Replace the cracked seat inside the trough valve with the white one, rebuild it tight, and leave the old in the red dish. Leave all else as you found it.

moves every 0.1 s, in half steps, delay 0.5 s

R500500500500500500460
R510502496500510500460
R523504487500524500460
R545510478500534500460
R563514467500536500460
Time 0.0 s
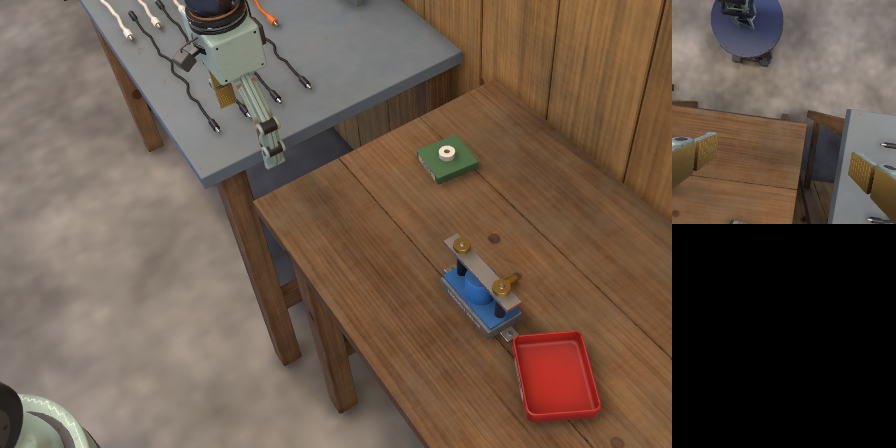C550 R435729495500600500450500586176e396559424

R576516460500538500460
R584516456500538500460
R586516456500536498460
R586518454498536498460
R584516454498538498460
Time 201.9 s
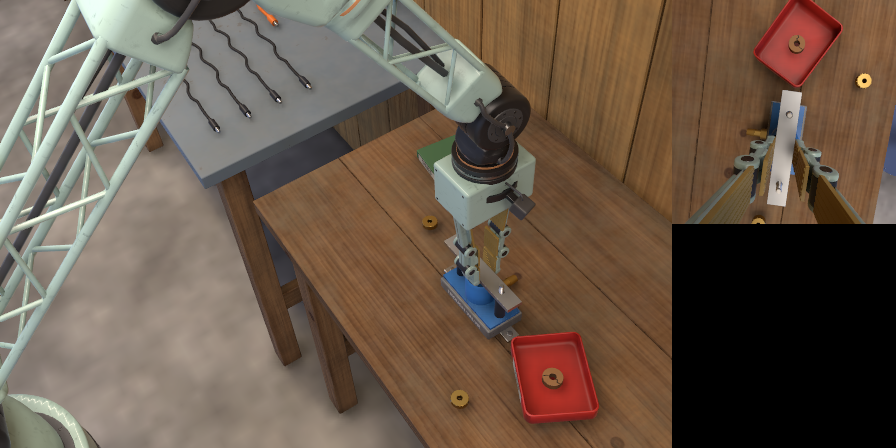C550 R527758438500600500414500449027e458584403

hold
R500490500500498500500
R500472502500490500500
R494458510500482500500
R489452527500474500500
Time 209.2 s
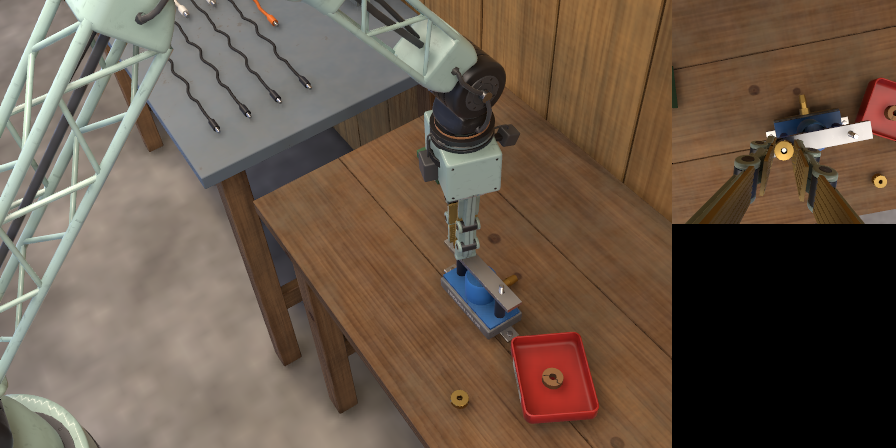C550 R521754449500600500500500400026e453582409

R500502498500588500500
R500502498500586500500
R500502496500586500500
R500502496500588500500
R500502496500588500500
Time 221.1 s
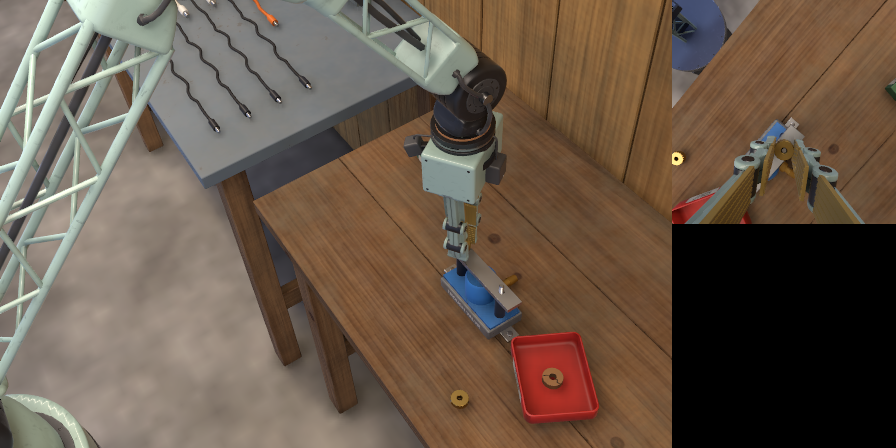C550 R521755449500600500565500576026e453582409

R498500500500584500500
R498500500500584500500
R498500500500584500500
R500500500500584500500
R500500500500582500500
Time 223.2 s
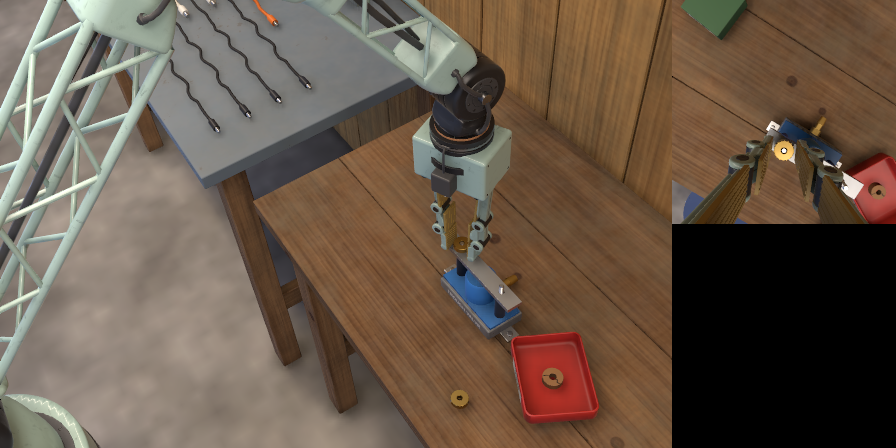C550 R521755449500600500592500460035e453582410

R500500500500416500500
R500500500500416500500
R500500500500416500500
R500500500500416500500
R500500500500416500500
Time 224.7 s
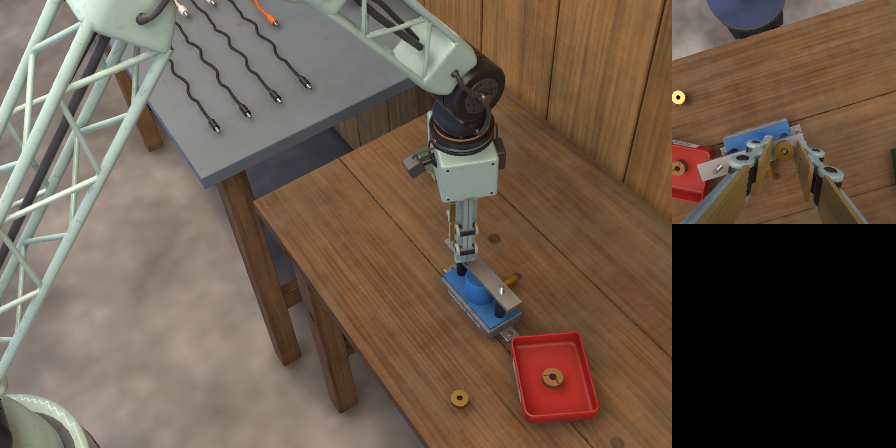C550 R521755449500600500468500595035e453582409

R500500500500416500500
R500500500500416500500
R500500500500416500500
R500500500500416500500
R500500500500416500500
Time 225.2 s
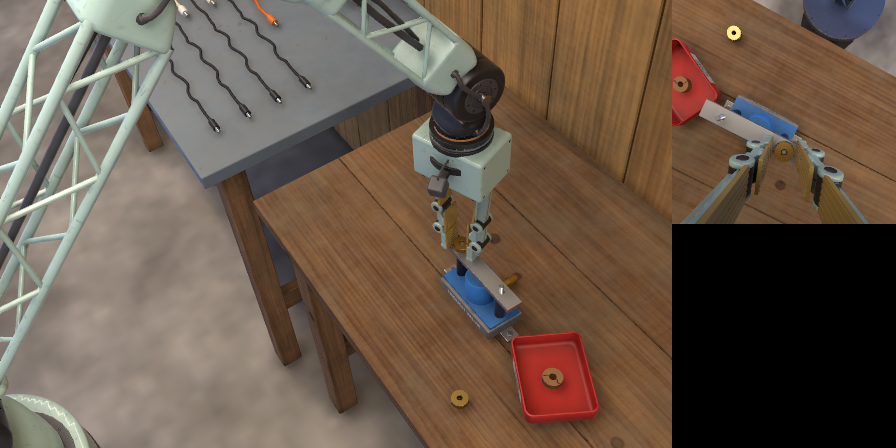C550 R521755449500600500415500552035e453582409

R500500500500416500500
R500500500500416500500
R500500500500416500500
R500500500500416500500
R500500500500416500500
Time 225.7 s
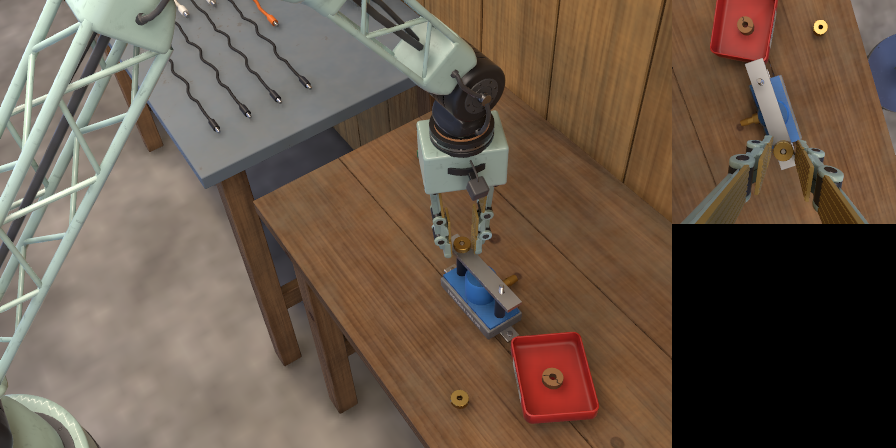C550 R521755449500600500402500478035e453582409

R500500500500418500500
R500500500500416500500
R500500500500416500500
R500500500500424500500
R500500500500454500500
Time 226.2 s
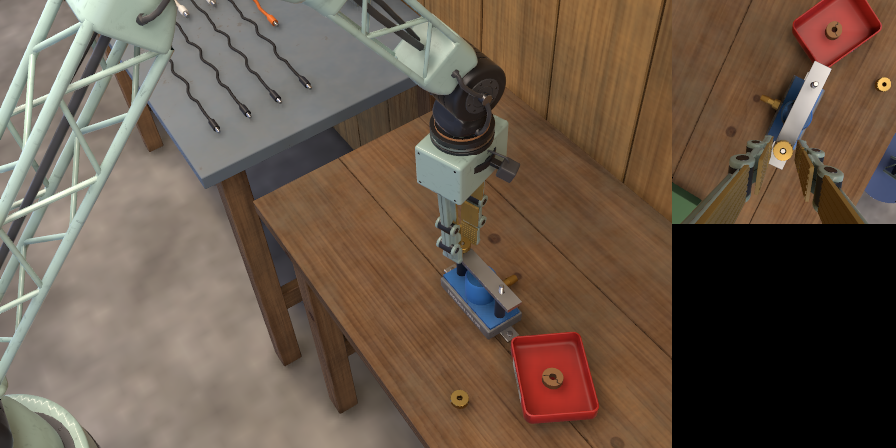C550 R521755449500600500445500416035e453582409

hold
hold
R500500500500500500483
hold
hold
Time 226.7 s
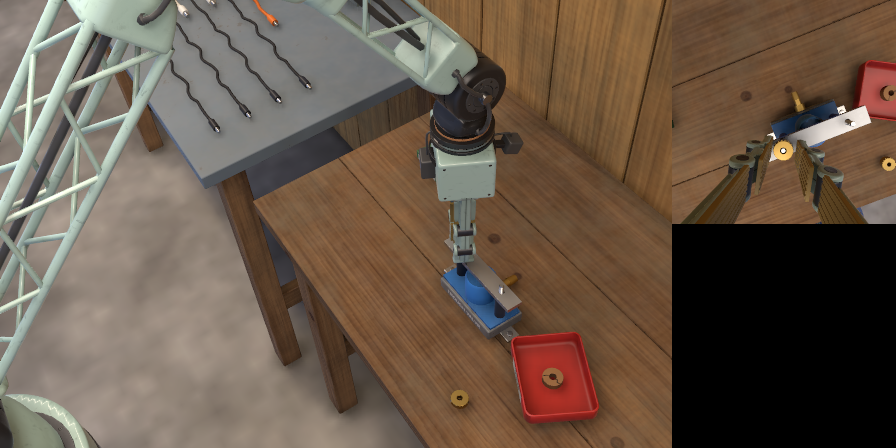C550 R521755449500600500508500400035e453582409

hold
hold
R500500498500522500500
R500500498500556500500
R500500498500578500490
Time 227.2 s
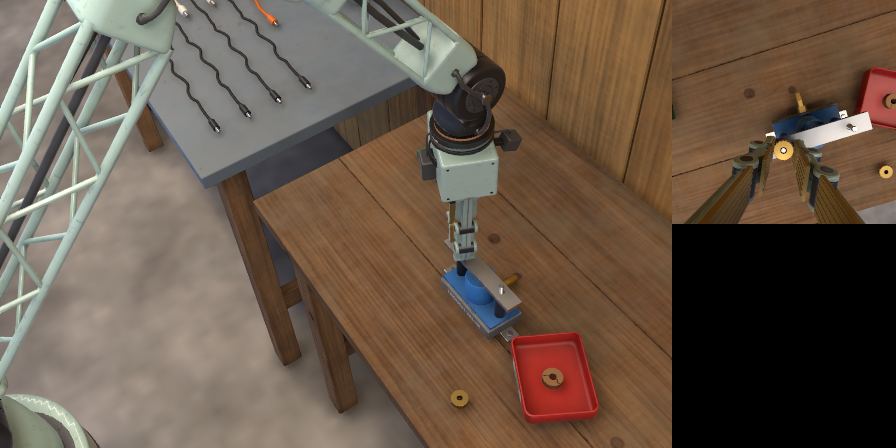C550 R521755449500600500509500400026e453582409

R500500498500586500500
R500500498500586500500
R500500498500586500500
R500500498500586500500
R500500498500586500500
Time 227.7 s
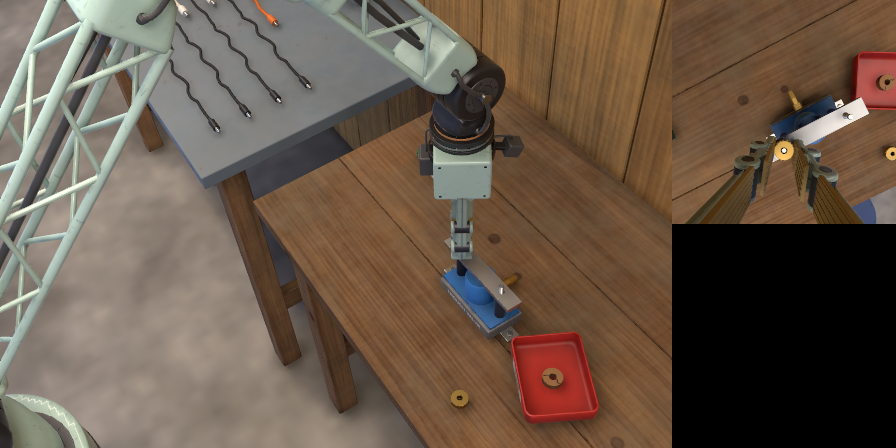C550 R521755449500600500477500403026e453582409

R500500496500584500500
R500500496500584500500
R500500496500586500500
R500500496498586500500
R500500496498586500500
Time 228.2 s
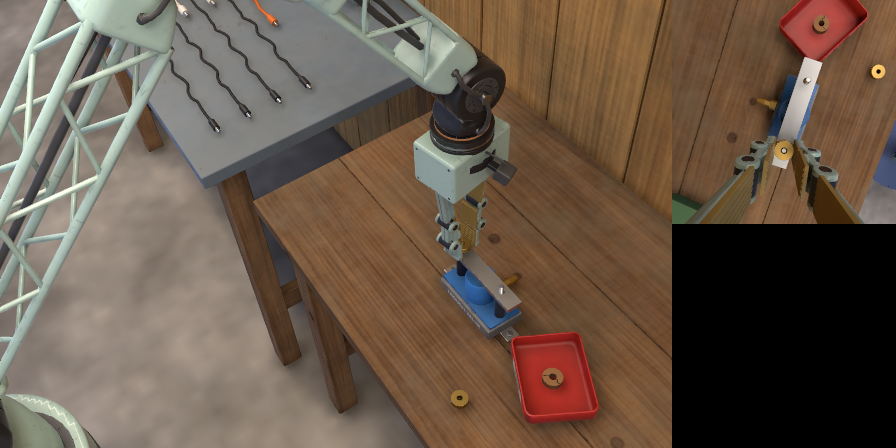C550 R521755449500600500415500447026e453582409

R498500496500586500500
R498500496500586500500
R498500496500586500500
R498500496498586502500
R498500496498586502500
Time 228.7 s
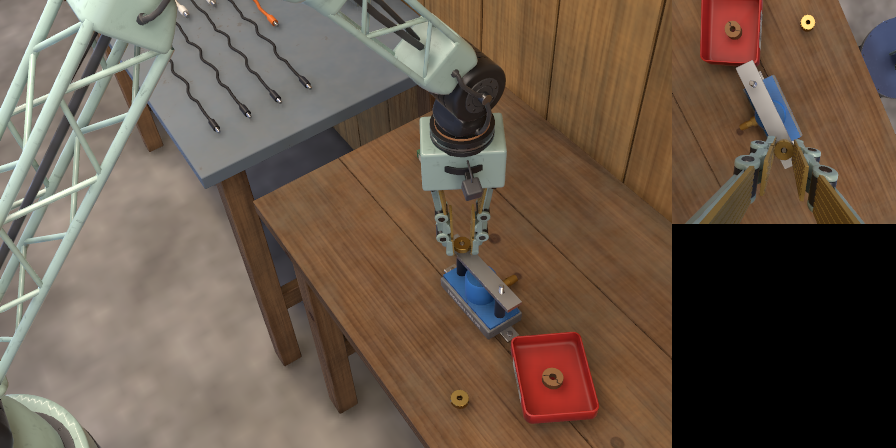C550 R521755449500600500402500520026e453582410

R498500496500584502500
R498500496500586500500
R498500498500586500500
R498500498500586502500
R498500498500586502500
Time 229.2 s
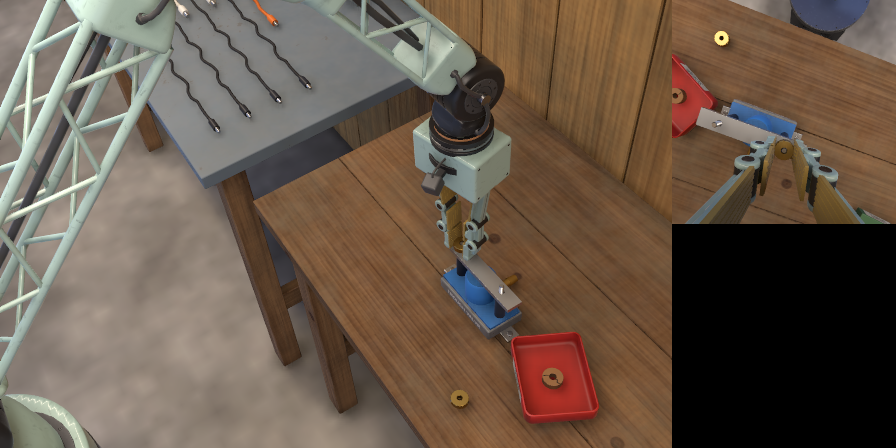C550 R521755449500600500444500583026e453582409

R498500498500584502500
R498500498500584500500
R498500498500586500500
R498500498500586500500
R498500498500586500500
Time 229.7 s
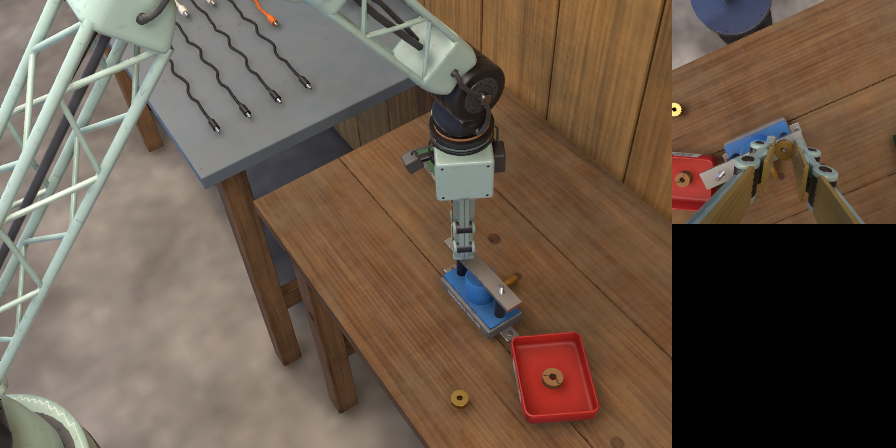C550 R521755449500600500518500598026e453582409

R498500500500586500500
R498500500500586500500
R498500500500584500500
R498500500500584500500
R498500500500584500500
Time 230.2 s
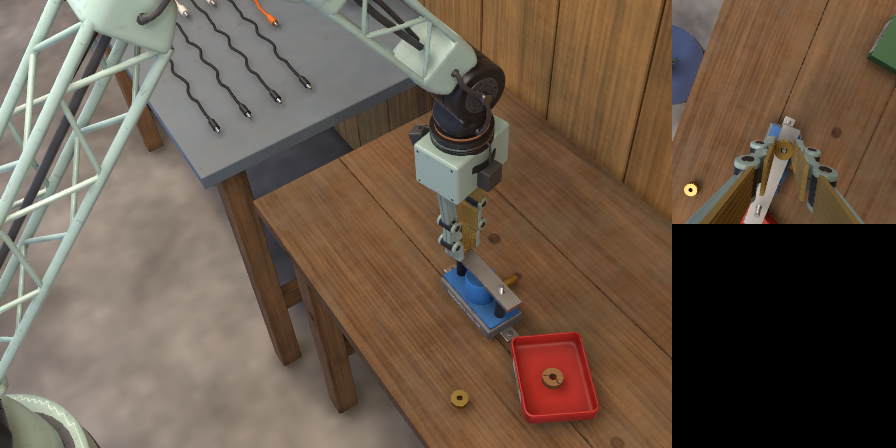C550 R521755449500600500581500558026e453582410

R498500500502586500500
R500500500500586500500
R500500500500582500500
R500500500500552500500
R500500500500520500500
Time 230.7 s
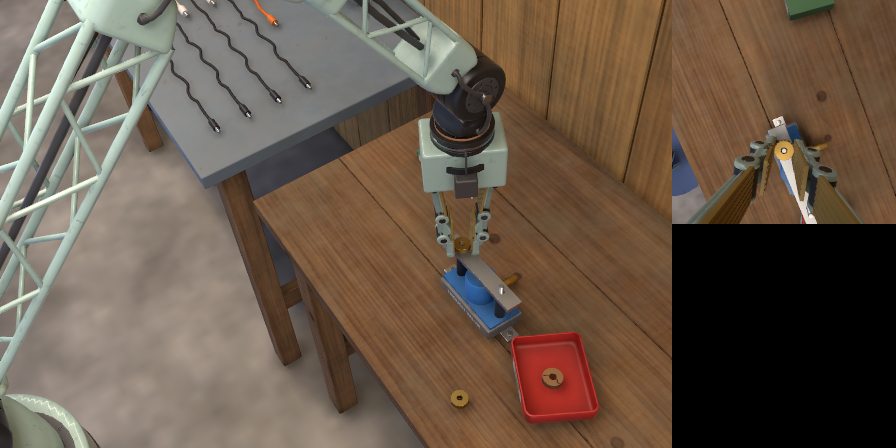C550 R521755449500600500599500485026e453582410

hold
R500500500500500500500
hold
hold
R500500500500500500510
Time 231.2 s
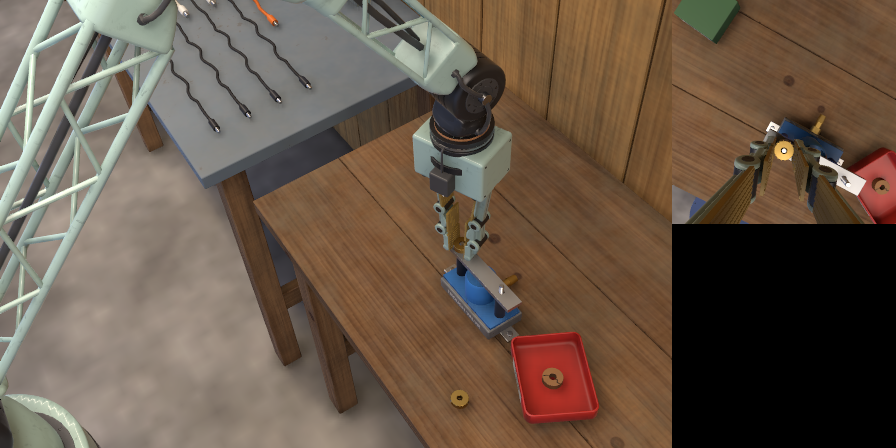C550 R521755449500600500577500436026e453582410

R500500500500500500509
hold
hold
R500500500500496500500
R500500500500470500500
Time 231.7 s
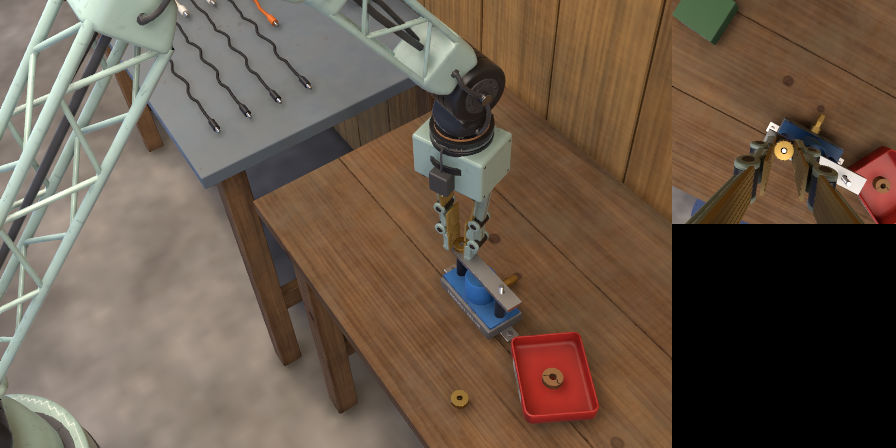C550 R521755449500600500577500436026e453582409

R500500500500438500500
R500500500500418500500
R500500500500414500500
R500500500500416500500
R500500500500416500500
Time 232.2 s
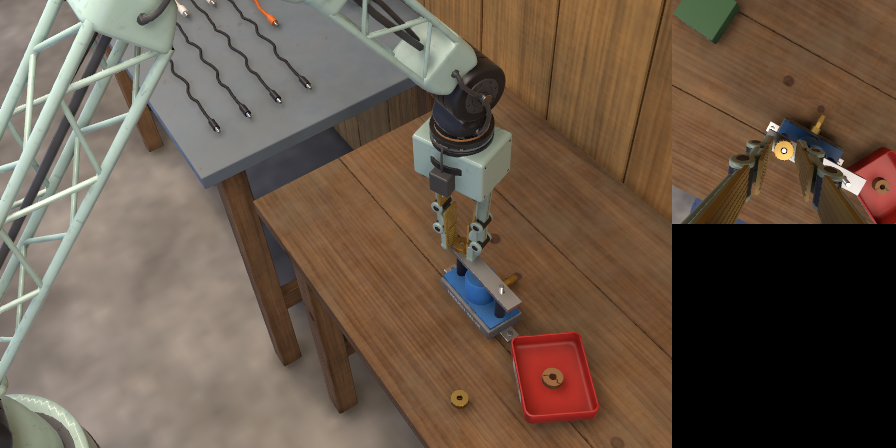C550 R521755449500600500585500447035e453582409

R500500500500416500500
R500500500500416500500
R500500500500416500500
R500500500500416500500
R500500500500416500500
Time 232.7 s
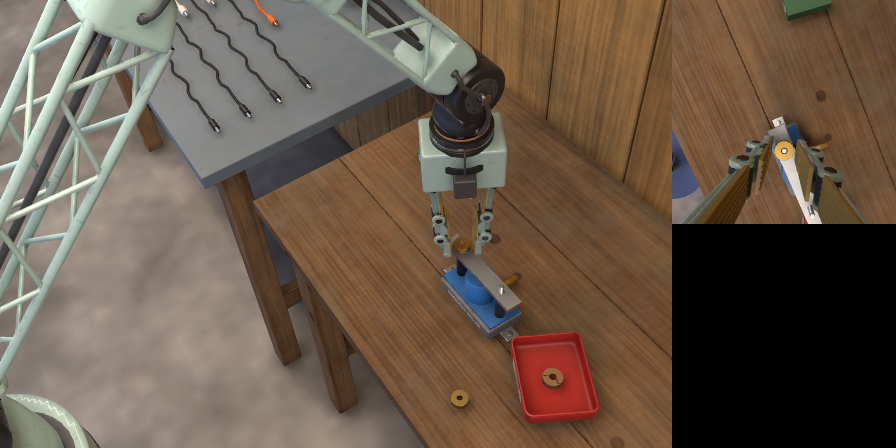C550 R521755449500600500598500522035e453582409

R500500500500416500500
R500500500500416500500
R500500500500416500500
R500500500500416500500
R500500500500416500500
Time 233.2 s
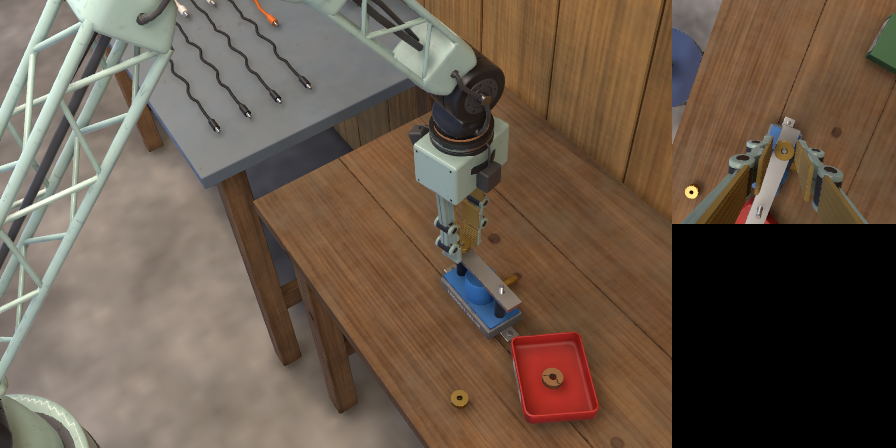C550 R521755449500600500555500584035e453582409

R500500500500416500500
R500500500498416500500
R500500498498416500500
R500500500500416500500
R500500500500416500500
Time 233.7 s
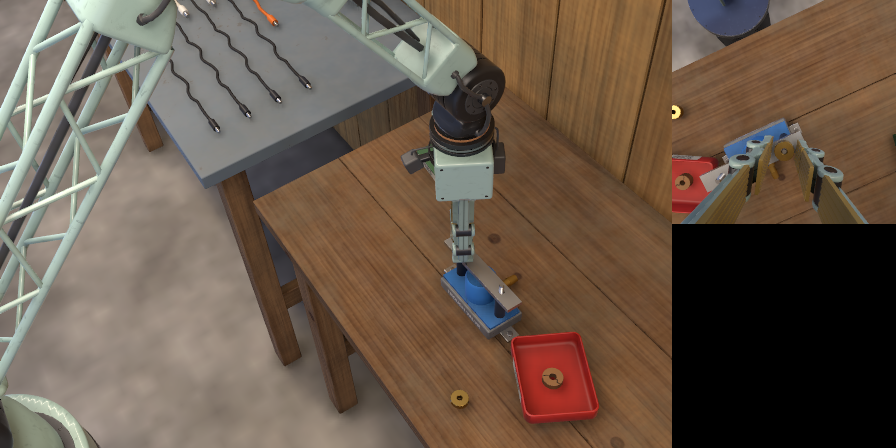C550 R521755449500600500481500598035e453582409

R500500500500418500500
R500500500500416500500
R500500500500416500500
R500500500500416500500
R500500500500416500500
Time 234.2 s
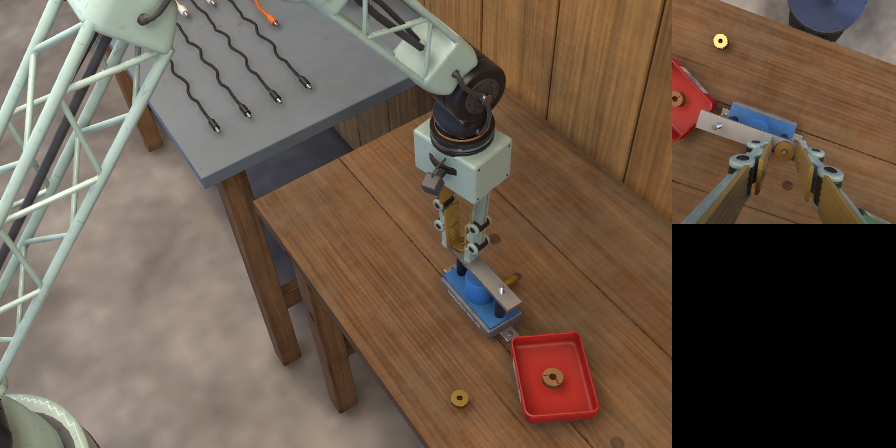C550 R521755449500600500418500557035e453582409

R500500500500416500500
R500500500500416500500
R500500500500416500500
R500500500500416500500
R500500500500416500500
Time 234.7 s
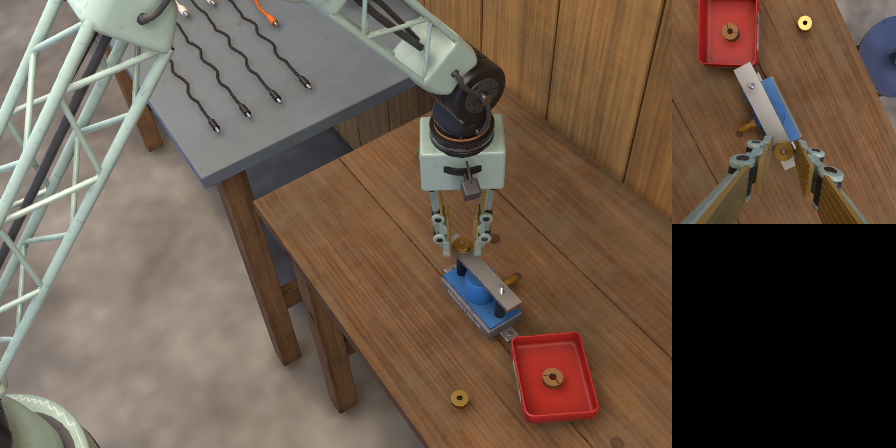C550 R521755449500600500401500484035e453582409

R500500500500416500500
R500500500500416500500
R500500500500418500500
R500500500500416500500
R500500500500426500500
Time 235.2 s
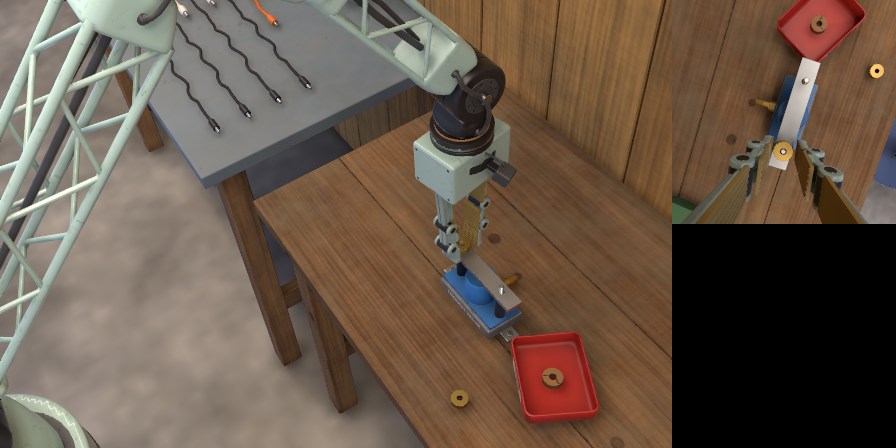C550 R521755449500600500440500420035e453582410

R500500500500458500500
R500500500500486500500
hold
hold
R500500500500502500483
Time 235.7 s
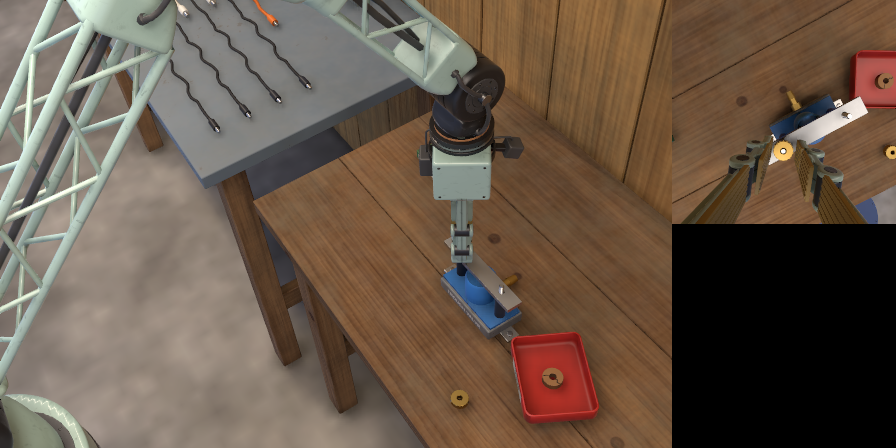C550 R521755449500600500507500400035e453582410

hold
hold
hold
hold
hold
R500500498500510500500
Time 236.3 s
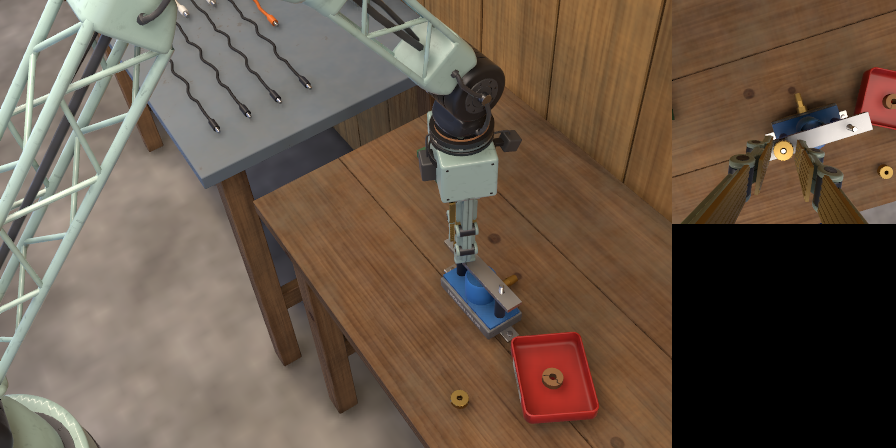C550 R521755449500600500509500400033e453582410

R500500498500540500500
R500500498500570500500
R500500498500584500500
R500500498500586500500
R500500498500586500500
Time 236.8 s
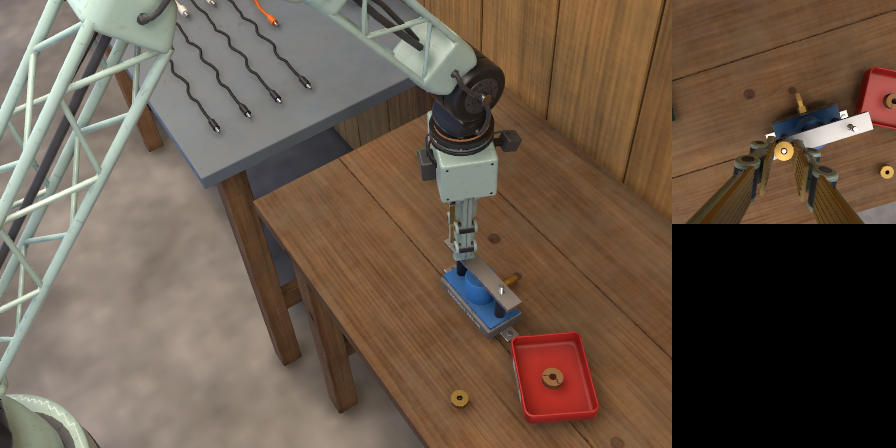C550 R521755449500600500503500400026e453582410

R500500498500586500500
R500500498500584500500
R500500498500584500500
R500500498500586500500
R500500498500586500500
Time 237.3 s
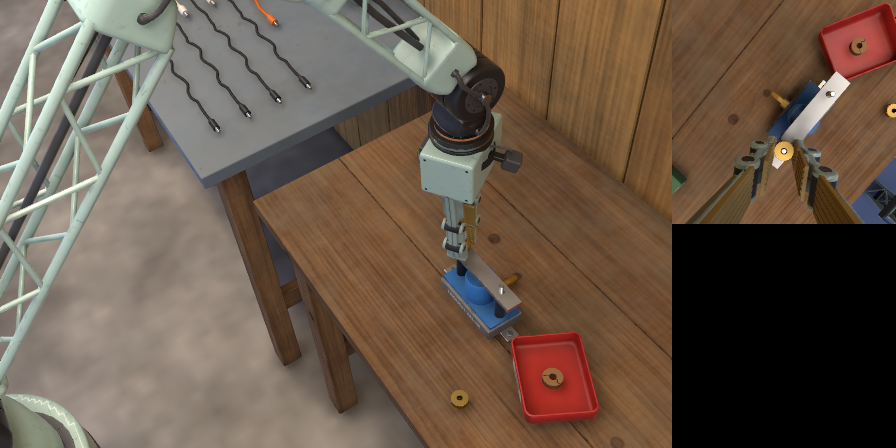C550 R521755449500600500434500425026e453582410

R500500498500586500500
R498500498500586500500
R498500498500586500500
R498500498500586500500
R498500498500586500500
